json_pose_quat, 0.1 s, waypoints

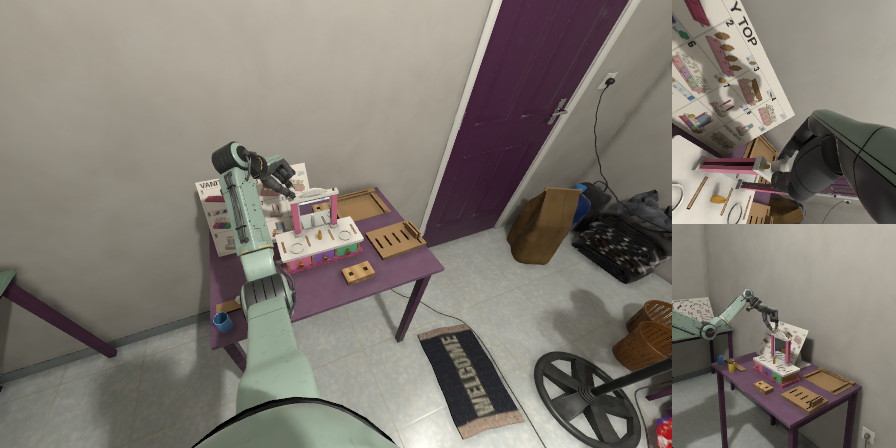R 803 -171 302, -13 -56 -82, 96 -29 4, 6, tips 20 38 148, 22 73 150, 9 54 76, -14 51 67. Base. Head -23 43. Camera 106 -33 805, 67 -29 -69, -40 -92 0
{"arm": {"position": [0.803, -0.171, 0.302], "rotation": [0.196, 0.770, 0.561, -0.230], "gripper": 0.006, "thumb": [0.020, 0.038, 0.148], "index": [0.022, 0.073, 0.150], "middle": [0.009, 0.054, 0.076], "ring": [-0.014, 0.051, 0.067]}, "base": [0.000, 0.000, 0.000], "head": [-0.409, 0.759]}

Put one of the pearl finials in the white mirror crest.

{"arm": {"position": [0.804, -0.171, 0.294], "rotation": [0.192, 0.768, 0.565, -0.232], "gripper": 0.000, "thumb": [0.021, 0.048, 0.146], "index": [0.023, 0.064, 0.148], "middle": [0.009, 0.054, 0.077], "ring": [-0.014, 0.051, 0.068]}, "head": [-0.409, 0.775]}
